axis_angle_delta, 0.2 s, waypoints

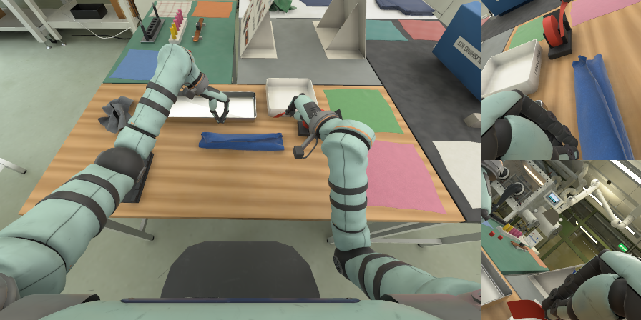R 510 -141 982, 57 17 -81, 77 25 59, 0, tips 11 38 105, 19 40 105, 2 40 106. L 550 65 910, -31 0 -95, -40 91 13, 0, tips 13 -35 104, 18 -43 105, 4 -41 105. Base. Head 0 52. Camera 134 0 1349, 51 0 -86, 0 -100 0

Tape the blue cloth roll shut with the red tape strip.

right position: -0.5 2.9 -0.6; rotation: 0.08 -0.21 -0.98 7.2; thumb: 0.3 2.2 -0.9; index: -0.3 -1.3 -0.7; middle: 0.3 -0.9 -0.5
left position: 0.0 0.0 0.0; thumb: 0.1 -0.3 -0.1; index: 0.0 0.2 -0.1; middle: 0.0 0.1 0.0
base: 0.0 0.0 0.0
